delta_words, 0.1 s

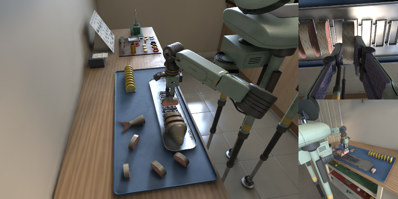R 93 585 735, -1 100 1, -7 -1 100, 19. Base. Camera 700, -2 63 78, 100 2 0

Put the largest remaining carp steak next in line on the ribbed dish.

R right 9 down 25 near 19 ccw 4 close 5 B500500500
